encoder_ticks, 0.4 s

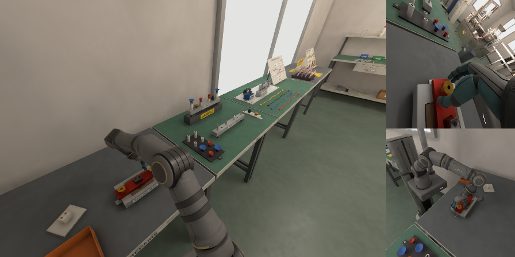R joints 0 44 22 66 -38 102 145, 508 17 69, 0 0 -100, -54 -84 0, 47, tips 13 9 104, 18 69 105, 4 69 105. Torso joints 496. Base. Camera 14 111 625, 69 -44 -58, -54 -84 0
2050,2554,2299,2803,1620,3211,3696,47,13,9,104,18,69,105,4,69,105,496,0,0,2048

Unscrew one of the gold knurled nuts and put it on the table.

2066,2554,2327,2812,1602,3211,3700,33,13,17,104,18,61,105,4,61,105,497,0,0,2048
